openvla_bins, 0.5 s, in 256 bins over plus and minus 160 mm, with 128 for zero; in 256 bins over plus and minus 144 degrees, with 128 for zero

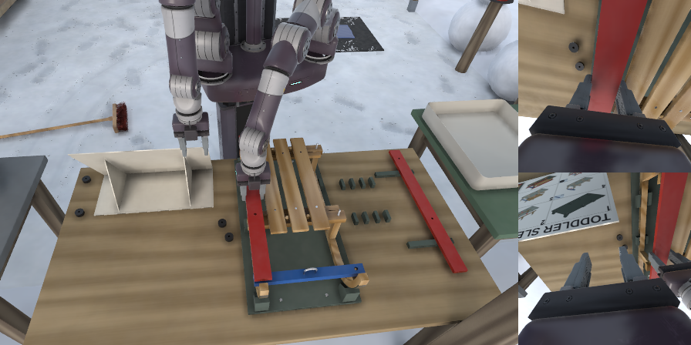R -189 -66 987, -3 68 74, 99 -6 10, 52. L -20 68 1028, -3 67 74, 99 -7 10, 44. Base. Camera 994, 3 -67 -74

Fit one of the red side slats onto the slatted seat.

128 128 128 128 128 128 140 128 135 135 128 128 128 93 128 128 128
